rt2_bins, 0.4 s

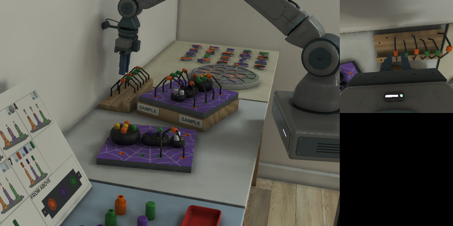R 686 -203 923, 9 -2 -100, -20 -98 0, 24. Base. Camera 465 1450 1419, 3 -93 -36, -100 -5 5

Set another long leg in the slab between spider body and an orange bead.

0 128 128 126 128 128 128 198 128 128 128
